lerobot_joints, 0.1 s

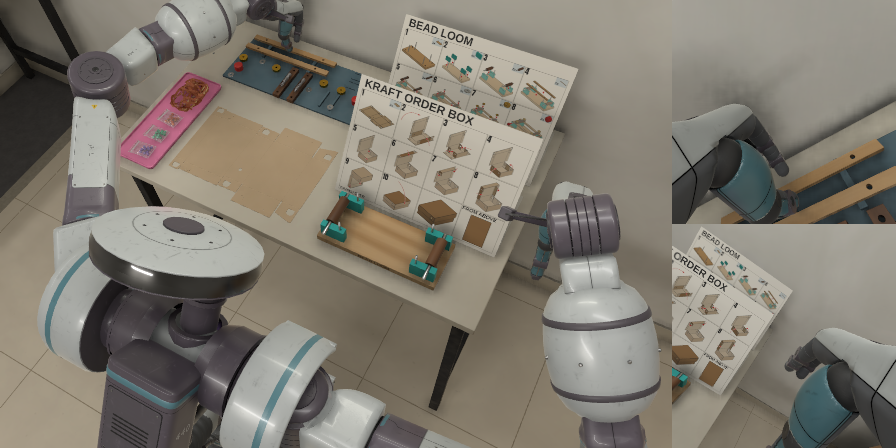R joints 120 90 -41 120 -87 94 -150, 546 -479 1126, 0 1 -100, 100 0 0, 119, tips 21 -14 152, 30 130 154, 6 130 155. L joints 138 40 -107 62 86 -51 29, 1030 356 860, -1 -1 -100, -100 -4 1, 9, tips 22 -37 153, 24 -79 155, 9 -54 93. Torso joints 253. Base. Camera -93 -442 2068, 45 28 -85, 47 -88 -5
{"right_j1.pos": 120.2, "right_j2.pos": 90.3, "right_j3.pos": -41.3, "right_j4.pos": 120.1, "right_j5.pos": -87.3, "right_j6.pos": 93.7, "right_j7.pos": -149.8, "right_grip.pos": 100, "right_thumb_x.pos": 21.3, "right_thumb_y.pos": -13.6, "right_thumb_z.pos": 151.9, "right_index_x.pos": 29.9, "right_index_y.pos": 129.6, "right_index_z.pos": 153.6, "right_middle_x.pos": 5.7, "right_middle_y.pos": 130.3, "right_middle_z.pos": 154.5, "left_j1.pos": 137.7, "left_j2.pos": 39.9, "left_j3.pos": -107.3, "left_j4.pos": 61.5, "left_j5.pos": 86.1, "left_j6.pos": -51.2, "left_j7.pos": 28.9, "left_grip.pos": 8, "left_thumb_x.pos": 21.5, "left_thumb_y.pos": -36.9, "left_thumb_z.pos": 153.3, "left_index_x.pos": 23.5, "left_index_y.pos": -79.4, "left_index_z.pos": 154.5, "left_middle_x.pos": 8.9, "left_middle_y.pos": -54.0, "left_middle_z.pos": 93.1, "t1.pos": 253.0, "forward.pos": 0.0, "left.pos": 0.0, "turn_left.pos": 0.0}

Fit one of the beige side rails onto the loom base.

{"right_j1.pos": 120.2, "right_j2.pos": 90.4, "right_j3.pos": -41.3, "right_j4.pos": 120.2, "right_j5.pos": -87.3, "right_j6.pos": 93.6, "right_j7.pos": -149.8, "right_grip.pos": 100, "right_thumb_x.pos": 21.2, "right_thumb_y.pos": -13.5, "right_thumb_z.pos": 151.9, "right_index_x.pos": 30.0, "right_index_y.pos": 129.5, "right_index_z.pos": 153.6, "right_middle_x.pos": 5.7, "right_middle_y.pos": 130.2, "right_middle_z.pos": 154.5, "left_j1.pos": 137.5, "left_j2.pos": 39.1, "left_j3.pos": -107.3, "left_j4.pos": 60.5, "left_j5.pos": 85.1, "left_j6.pos": -50.8, "left_j7.pos": 29.9, "left_grip.pos": 8, "left_thumb_x.pos": 21.4, "left_thumb_y.pos": -36.0, "left_thumb_z.pos": 153.2, "left_index_x.pos": 23.4, "left_index_y.pos": -79.1, "left_index_z.pos": 154.7, "left_middle_x.pos": 8.9, "left_middle_y.pos": -54.1, "left_middle_z.pos": 92.6, "t1.pos": 253.3, "forward.pos": -0.1, "left.pos": -0.1, "turn_left.pos": 0.0}
